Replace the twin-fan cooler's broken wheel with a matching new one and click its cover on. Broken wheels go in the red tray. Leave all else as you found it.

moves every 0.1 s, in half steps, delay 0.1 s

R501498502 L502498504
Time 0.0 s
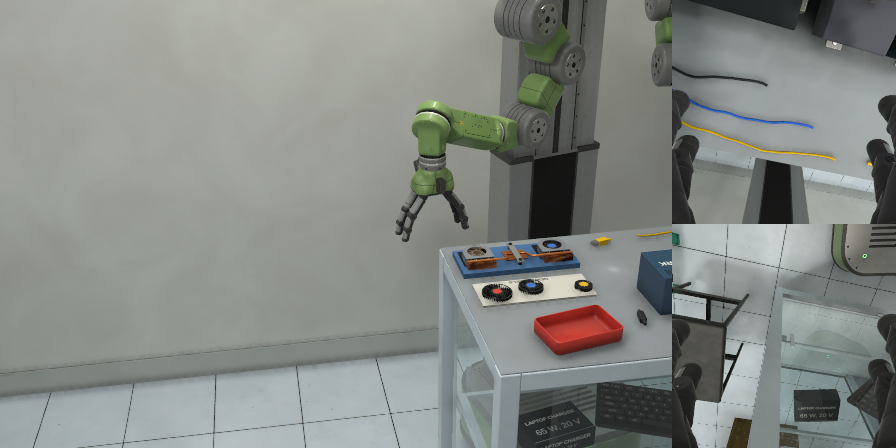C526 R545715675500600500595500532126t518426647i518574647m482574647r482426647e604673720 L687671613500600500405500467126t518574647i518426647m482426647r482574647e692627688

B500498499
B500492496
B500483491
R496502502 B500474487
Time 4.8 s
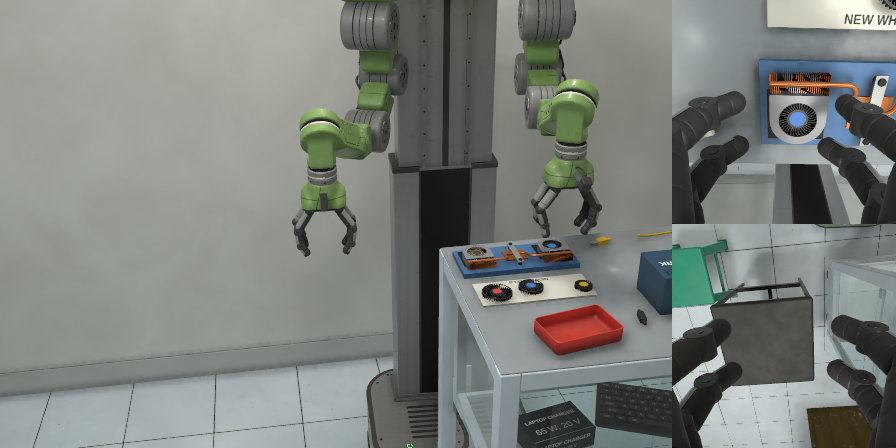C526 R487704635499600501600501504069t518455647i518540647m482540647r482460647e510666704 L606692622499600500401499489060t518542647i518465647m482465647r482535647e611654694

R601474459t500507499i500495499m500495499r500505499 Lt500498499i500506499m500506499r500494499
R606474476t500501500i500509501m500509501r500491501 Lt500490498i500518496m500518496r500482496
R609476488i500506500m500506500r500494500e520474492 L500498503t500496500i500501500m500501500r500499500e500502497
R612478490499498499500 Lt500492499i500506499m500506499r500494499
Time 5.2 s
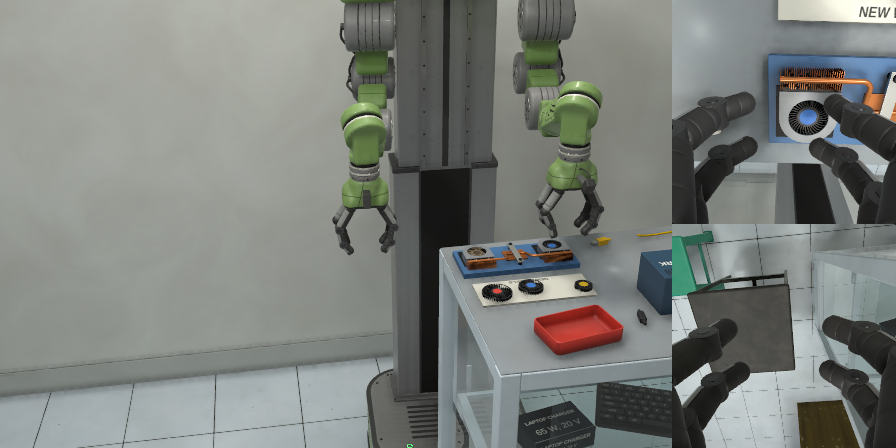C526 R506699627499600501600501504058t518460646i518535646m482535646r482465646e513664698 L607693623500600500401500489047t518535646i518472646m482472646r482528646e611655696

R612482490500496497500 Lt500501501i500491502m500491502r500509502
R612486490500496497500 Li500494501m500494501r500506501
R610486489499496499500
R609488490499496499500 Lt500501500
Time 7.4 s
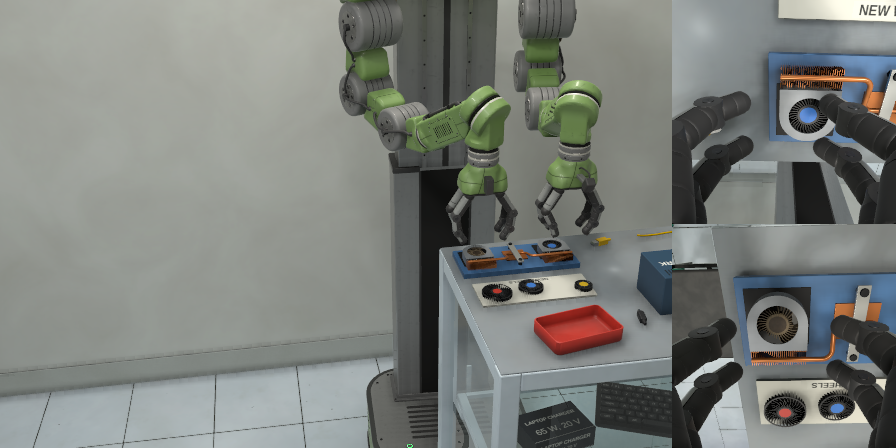C526 R563693621500600500599500511065t518459647i518541646m482541646r482459646e530658685 L607692623500600500401500489047t518532647i518469647m482469647r482531647e611655696

R493544501e493516507
R494540503501500499500e493512507
R496530501
R497518503
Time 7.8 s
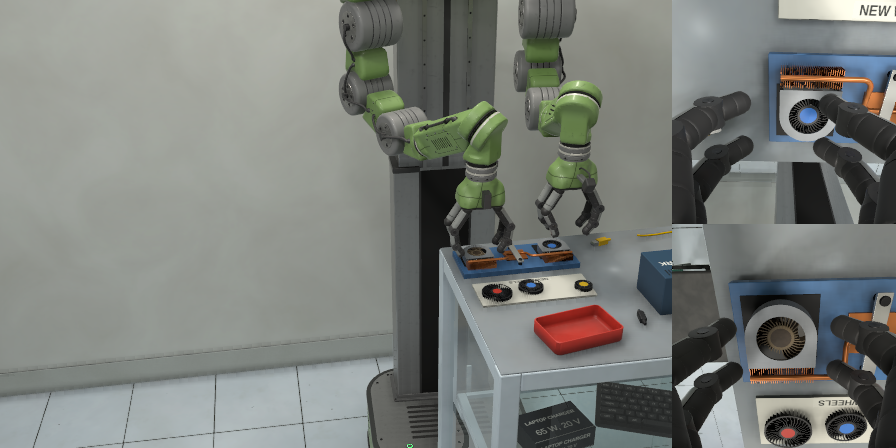C526 R562701621500600500599500511065t518459647i518541646m482541646r482459646e529661686 L607693623500600500401500489047t518532647i518469647m482469647r482531647e611655696

R499506501
R500502503
hold
hold
Rt500503500i500497500m500497500r500503500
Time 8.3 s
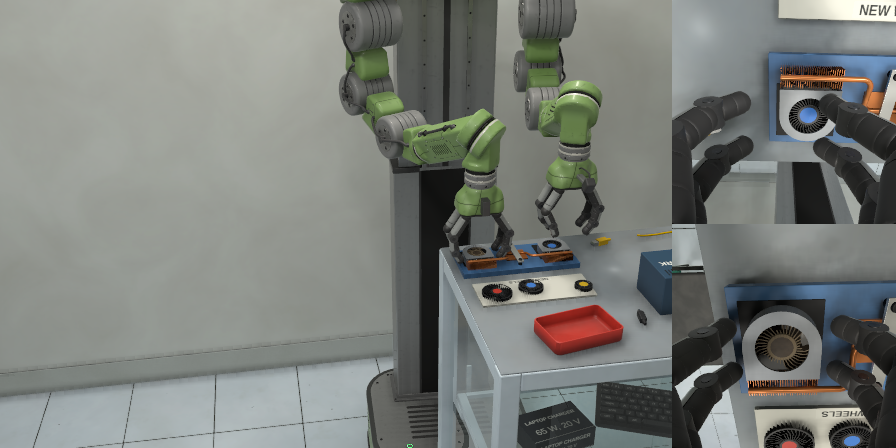C526 R562703621500600501599500511065t518460647i518541646m482541646r482459646e529663687 L607693623500600500401500489047t518532647i518469647m482469647r482531647e611655696

Rt500505500i500495500m500495500r500505500
Rt500505500i500495500m500495500r500505500
Rt500505500i500495500m500495500r500505500
Rt500505500i500495500m500495500r500501500
Rt500505500i500495500m500495500r500499500
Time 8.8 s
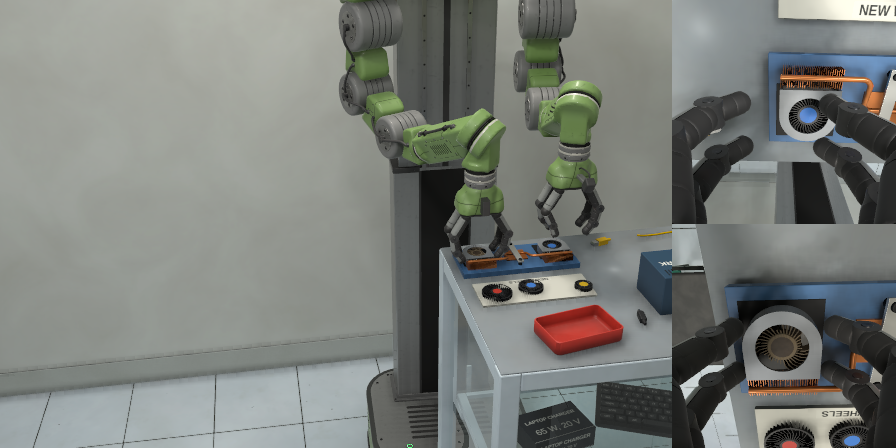C526 R562703621500600501599500511055t518465647i518536646m482536646r482463647e529663687 L607693623500600500401500489047t518532647i518469647m482469647r482531647e611655696

Rt500505500i500495500m500499500r500499500
Rt500500499i500495500
Ri500495500
Rt500502500i500499500m500499500r500501500
Rt500513498i500486497m500484497r500516498
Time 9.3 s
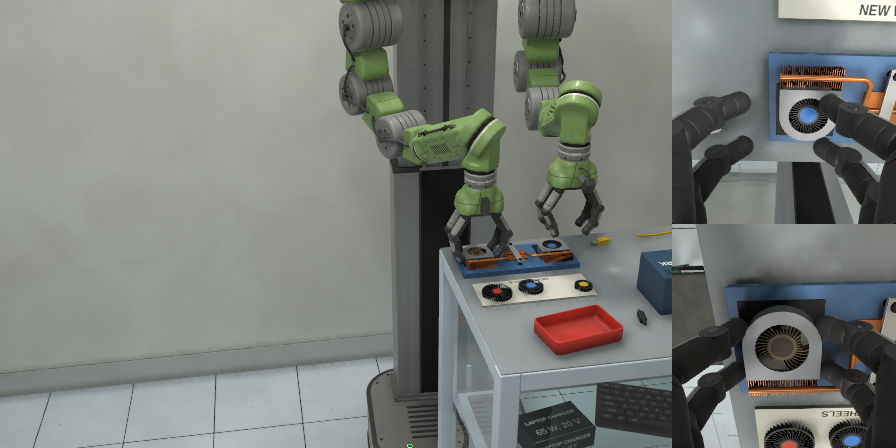C526 R562703621500600501599500511047t518467646i518530647m482535647r482462647e529663687 L607693623500600500401500489047t518532647i518469647m482469647r482531647e611655696

Rt500523494i500473490m500470491r500530492
Rt500529489i500463484m500461485r500539486
R499492501
R500484500t500526490r500537487
R500478500
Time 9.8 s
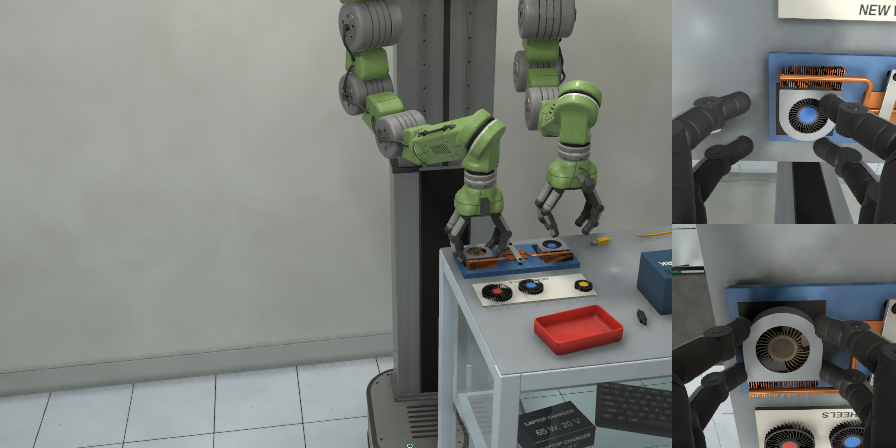C526 R561703621500600501599500511041t519471646i518528646m482533646r482466646e529663687 L607693623500600500401500489047t518532647i518469647m482469647r482531647e611655696

R500480503t499525491
R497474503
R492466500
R473466496
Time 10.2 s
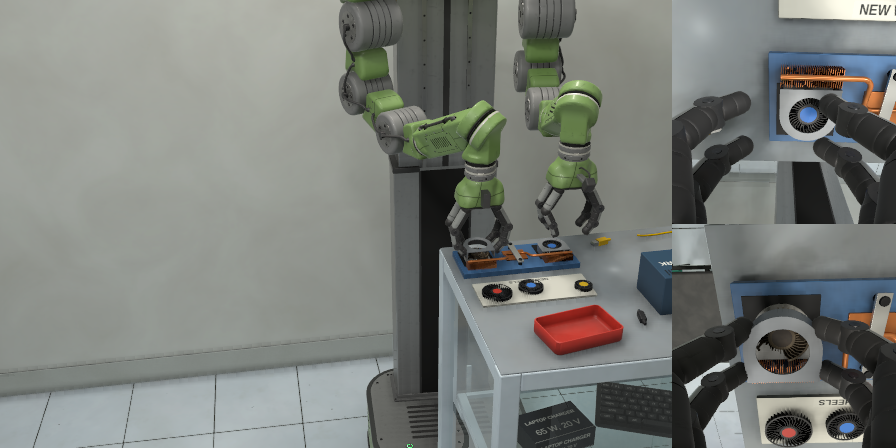C526 R562699621500600500599500511038t519472645i518527646m482532646r482466646e529660686 L607693623500600500401500489047t518532647i518469647m482469647r482531647e611655696

R451472493 L496498501
R425484490 L479500501
R405494487 L459502501
R394498484 L439502501
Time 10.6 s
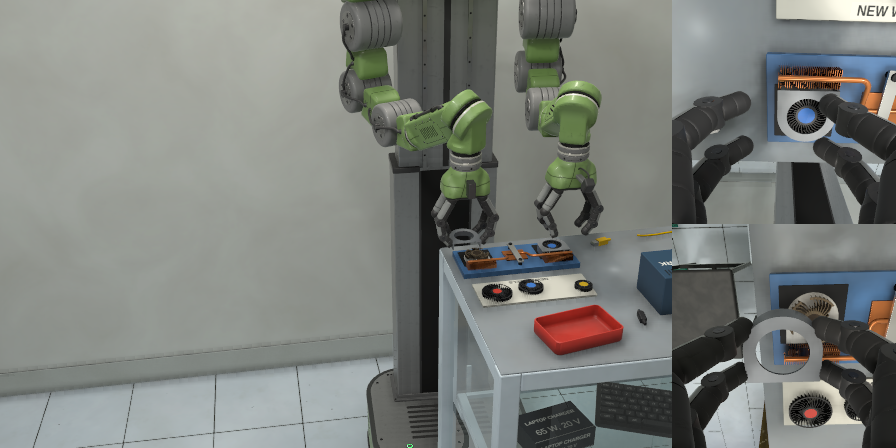C526 R552693619500600500599500511038t519472645i518527646m482532646r482466646e525656687 L606693623500600500401500489047t518532646i518469647m482469647r482531647e611655696

R393498483 L424502500
R398500483 L412504500
R410500486 L405504498e469502483
R431500490 L402504498e466494483
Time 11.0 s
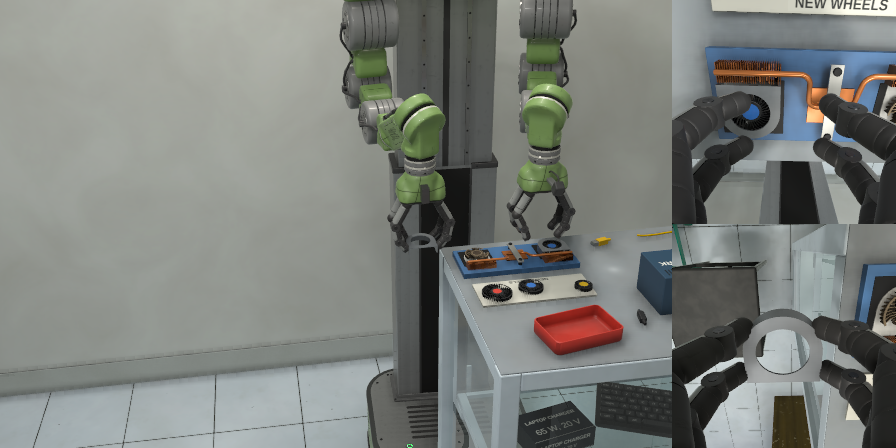C526 R530693615501600501599499511038t519472645i518527646m482532646r482466646e518655687 L590694623500600500401500489047t518532646i518469647m482469647r482531647e606657693

R449498494 L407504500e466490483
R472498497 L417504501499500501500e469492483
R492498500499500501500 L429504500e470496484
Rt499524492m501461485 L446502500
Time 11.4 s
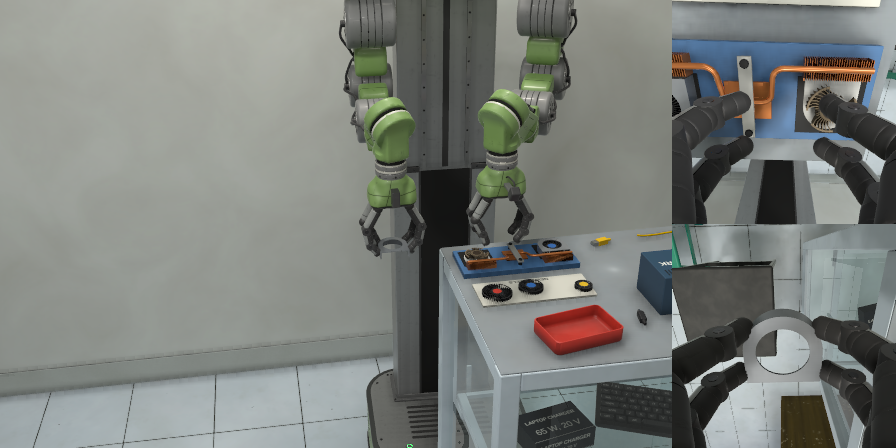C526 R518693613501600501599499511038t519472645i518527646m482532646r482466646e515654686 L570695622501600501401501489047t518532646i518469647m482469647r482531647e599655690

L462500501
R503498503 L482500501
L496498501
hold
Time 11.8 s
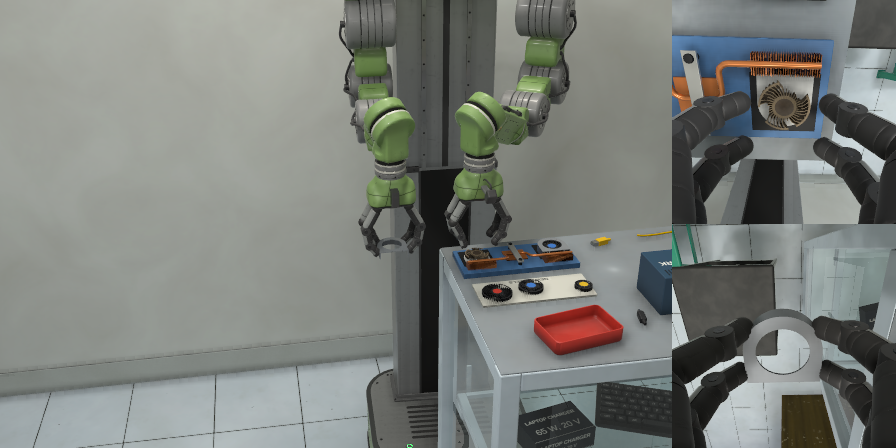C526 R518693613500600500599500511038t519472646i518527646m482532646r482466646e515654686 L561696622500600500401500489047t518532646i518469647m482469647r482531647e596654687

hold
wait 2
R503498503
L503500503
hold
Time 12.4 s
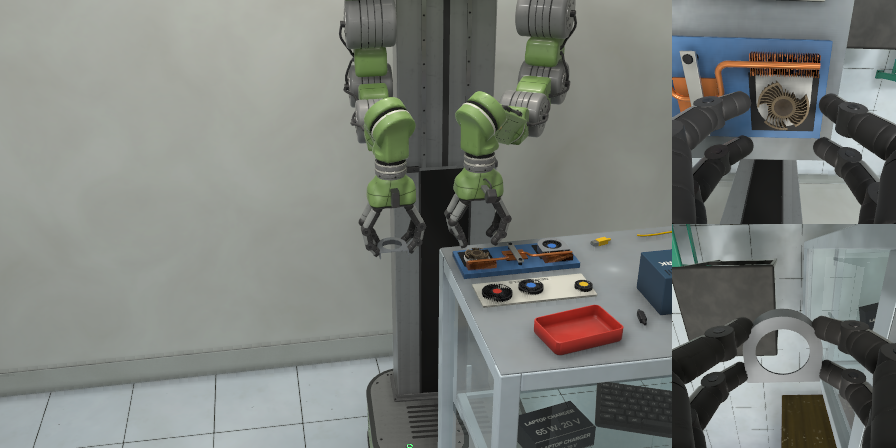C526 R518693613500600500599500511038t519472646i518527646m482532646r482466646e515654686 L561695622500600500401500489047t518532646i518469647m482469647r482531647e596655687

hold
hold
L501512504
L501528504
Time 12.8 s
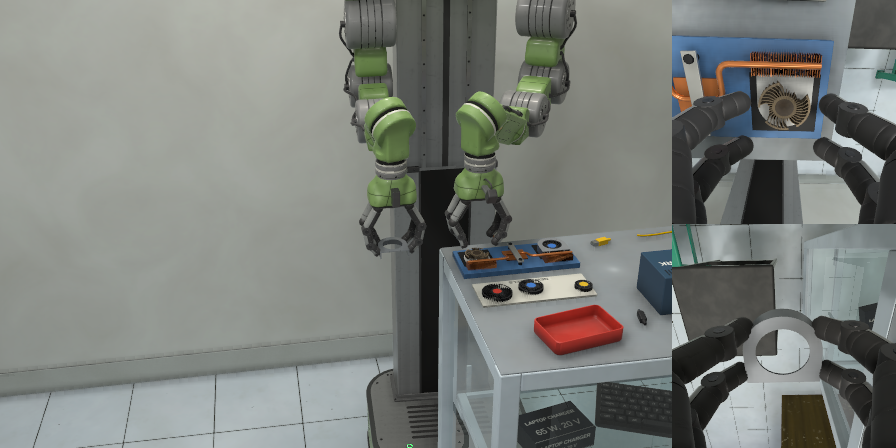C526 R518693613500600500599500511038t519472646i518527646m482532646r482466646e515654686 L562696622500600500401500489047t518532646i518469647m482469647r482531647e596655688

L501532504
L501528501
Ri501466486m501461484r501537487 L501520501
L501514501
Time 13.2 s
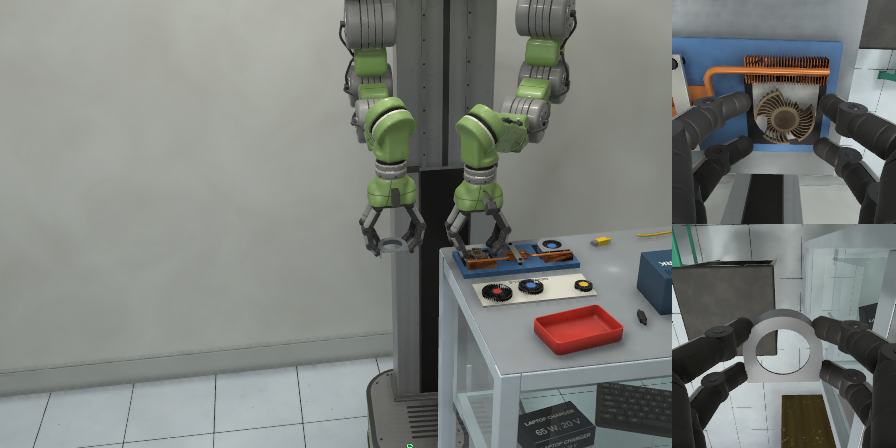C526 R518693613500600500599500511038t519472646i518527646m482532646r482466646e515654686 L562702622500600500401500489047t518532646i518469647m482469647r482531647e596658688

hold
hold
hold
Lt500495500i500505500m500505500r500495500
Rt499523492i501466486m501461484r501537486
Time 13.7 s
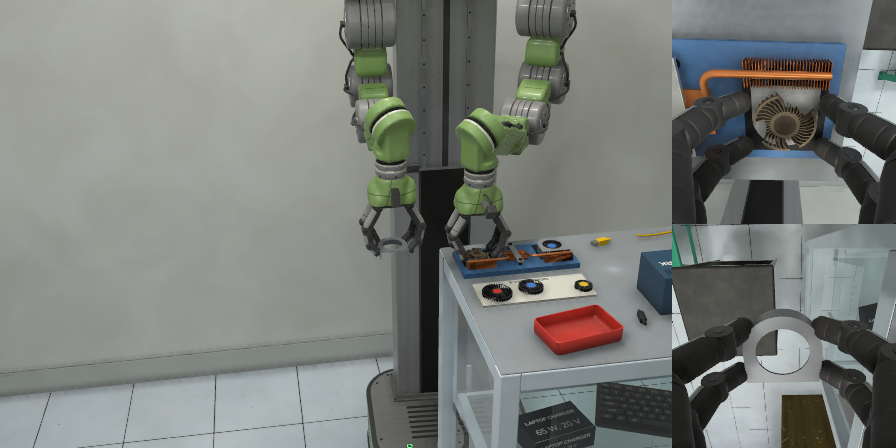C526 R518693613500600500599500511038t519472646i518527646m482532646r482466646e515654686 L562704622500600500401500489047t518532646i518469647m482469647r482531647e596660688

Ri501466486m501461484r501537486 Lt500495500i500505500m500505500r500495500
Ri501466486m501461484r501537486 Lt500495500i500505500m500505500r500495500
Ri501466486m501461484r501537486 Lt500495500i500505500m500505500r500495500
Ri501467486m501461484r501537486 Lt500495500i500505500m500505500r500495500
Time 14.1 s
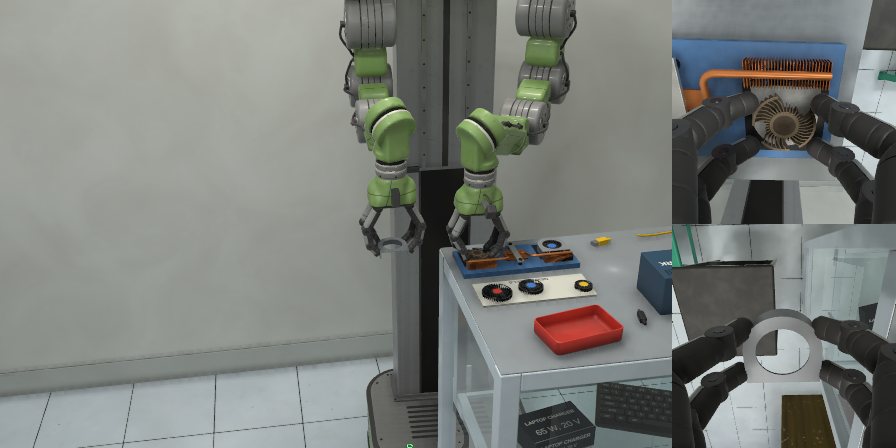C526 R518693613500600500599500511038t519472646i518526646m482532646r482466646e515654686 L562704622500600500401500489034t518525647i518475647m482475647r482525647e596660688

Ri501467486m501461484r501537486 Lt500501500i500501500m500505500r500495500
Ri501467486m501461484r501537486 Lt500498499i500503499m500502499r500498499
Ri501466486m501461484r501537486 Lt500494498i500509497m500508497r500492497
Ri501466486m501461484r501537486 Lt500490497i500514496m500512496r500488496
Ri501467486m501461484r501537486 L501494501i500513496
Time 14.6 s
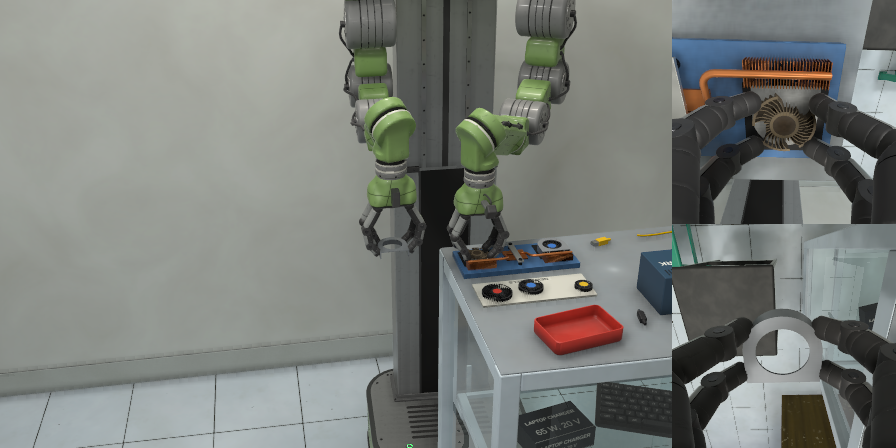C526 R518693613500600500599500511038t519472646i518526646m482532646r482466646e515654686 L562704622500600500401500489032t518524646i518477647m482478646r482522647e596660688

Ri501467486m501461484r501537486 L500486503
Ri501467486m501461484r501537486 L501476501i500511497m500510497
Ri501466486m501461484r502537486 L503466500
Ri502466486m502461484r502537486 L510462487499498499500
